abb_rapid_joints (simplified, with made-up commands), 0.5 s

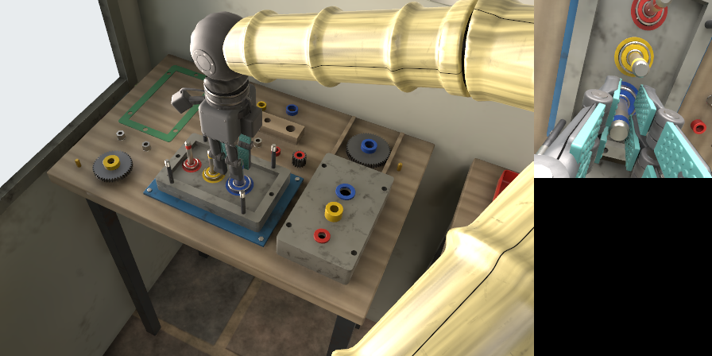R joints 125 39 53 118 -72 -67 -8, 641 -133 80, 1 0 -100, 97 -26 1, 16. Torso joints 536. Camera 116 -295 707, 62 12 -77, 20 -98 0
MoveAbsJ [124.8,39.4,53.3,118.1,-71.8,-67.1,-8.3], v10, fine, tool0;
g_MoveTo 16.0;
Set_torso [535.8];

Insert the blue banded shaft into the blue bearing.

MoveAbsJ [124.7,39.4,53.2,118.1,-71.8,-66.9,-8.4], v10, fine, tool0;
g_MoveTo 31.0;
